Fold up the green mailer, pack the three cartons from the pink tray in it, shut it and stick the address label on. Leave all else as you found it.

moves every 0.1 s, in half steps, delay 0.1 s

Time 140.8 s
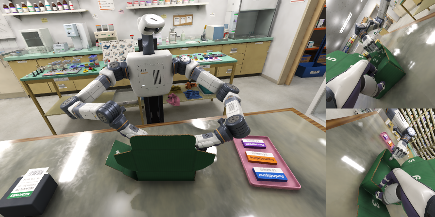C532 R470625366500598478600499494000t515538624i516558625m506544574r490540566l479540560e381596417 L527629358463590477593535488000t516460622i516441625m507452564r490457556l478458551e588598439

Rt500504500i500497501
Rt500504500i500497501
Rt500502500i501495500
Rt500505498i501494498
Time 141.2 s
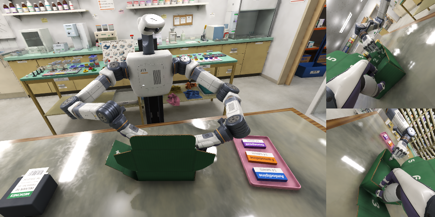C532 R470625366500598478600499494000t515540625i516556626m506544574r490540566l479540560e381596417 L527629358463590477593535488000t516460622i516441625m507452564r490457556l478458551e589598439

Rt502516494i503484493m500500498r500500498l500500498
Rt503526488i504476488m500500497r500500497
R503510489t503528486i505474486m500500497l501500497
R503514489t503528486i504474486m500500497r500500497
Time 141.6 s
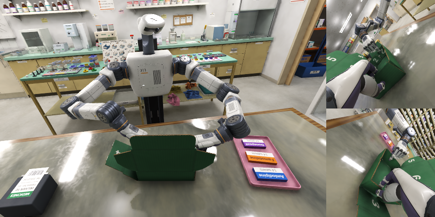C532 R470625365500598478600499494000t515542624i517554625m506544572r490540564l479540557e381596417 L527629358463590477593535488000t516460622i516441625m507452564r490457556l478458551e589598439

R503520489t503527487m500500497r500500497l501500498
R501526487m500500497l500500498
R501532484m500500497r500500497l500500498
R500536486
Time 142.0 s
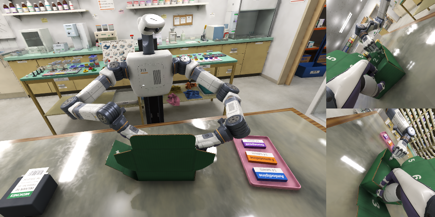C532 R471626365500598478600498494000t514543624i517554625m506544568r490540561l479540555e381597417 L527629358464590477593535488000t515459621i516441625m507452564r490457556l478458551e588598439

R501536487t505527487m500500497r500500497l500501498
R500534492
R500534492503500503500t504526487m500500497r500501498l500501498e497502503
hold
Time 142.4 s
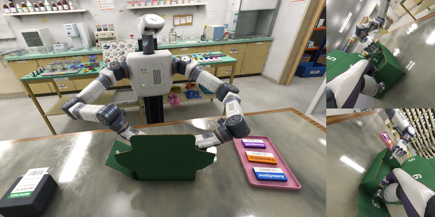C532 R471627364501597477600498494000t514543624i517554625m506544565r491540558l479541553e381597417 L527629358464590477593535489000t515459621i516441625m507452564r490457556l478458551e588598439

hold
Ri505473486m500501498r499501499l500501499
R500530492t502514495i502486495m500501499r500501500
R500528492t501500500i500499500m500500501r500499500l500500501
R498524493t500498500i500502500m500499501r500499501l500499501
R500514494t501497500i500502500
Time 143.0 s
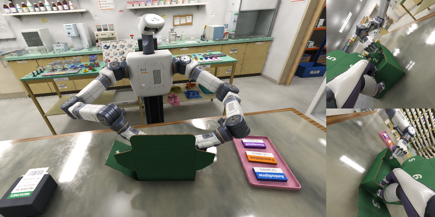C532 R471628364500598478600498494000t513542624i516556626m507544564r490541557l478541552e381597417 L527629358464590477593535489000t515459621i516441625m507452564r490457556l478458551e588598439

R501502493t501500500i501500500
R503496489t501498500i500502500
R501494473t501493500i499505499m500500502r500500502l500500502
R499494449i499506499m500500504r500500504l501498503
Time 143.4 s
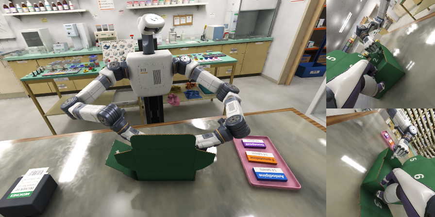C532 R470628365500598478600499494000t514540624i517557626m507544564r490540558l478541552e381597417 L527629358464590477593535488000t515459621i516441625m507452564r490457556l478458551e588598439

R497496436t501492500r500499503l501498503
R499500438i499503501m500498505r500500502l501499503
R500502453501502501500m500500506r500500502l501499502
R502504472r500500502l500500502
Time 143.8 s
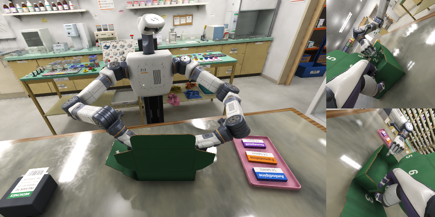C532 R470625355500598479600499494007t515531624i515563625m507543569r490540562l479539556e386595414 L527629358464590477593535488000t515459621i516441625m507452564r490457556l478458551e588598439

Rr500500502l500500502
R501510490m500500502r500500502 L500560492506500497500
Rt500504501i501493500r500501503l500500502
hold
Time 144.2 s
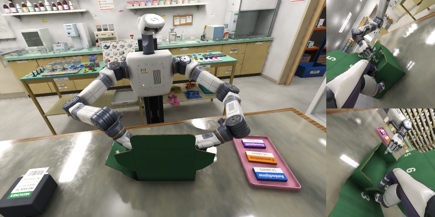C532 R469625354499598478600499493008t515530624i515563626m507543574r490540564l479539558e386595413 L527629358464590477593534488000t515459621i516441625m507452564r490457556l478458551e588598439

Rt500504500i501493499
Rt500506500i501493500
Ri501494500
Rt500505500
